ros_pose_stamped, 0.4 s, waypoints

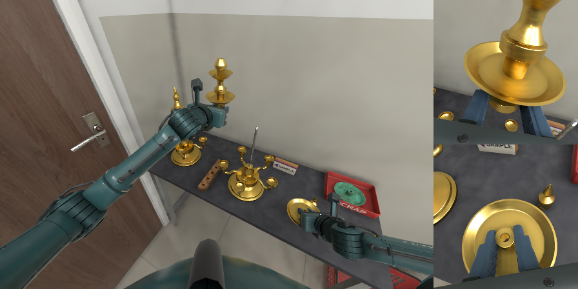R 392 -337 88, 70 -9 -71, -11 -99 1, 22. L 617 -37 390, 85 -45 -27, -47 -89 0, 36. Base. Camera 115 -4 662, 76 -3 -65, -4 -100 0
right_pose: {position: {x: 0.3918, y: -0.3374, z: 0.0884}, orientation: {x: 0.924, y: -0.050, z: 0.378, w: 0.026}}
right_gripper: {position: 0.0219}
left_pose: {position: {x: 0.6172, y: -0.0371, z: 0.3901}, orientation: {x: 0.775, y: -0.190, z: 0.585, w: 0.145}}
left_gripper: {position: 0.0364}
base: {forward: 0.0000, left: 0.0000, turn_left: 0.000}

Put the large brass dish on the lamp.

right_pose: {position: {x: 0.4426, y: -0.2879, z: 0.2388}, orientation: {x: 0.924, y: 0.007, z: 0.382, w: 0.002}}
right_gripper: {position: 0.0020}
left_pose: {position: {x: 0.6159, y: -0.0368, z: 0.3929}, orientation: {x: 0.773, y: -0.190, z: 0.587, w: 0.146}}
left_gripper: {position: 0.0263}
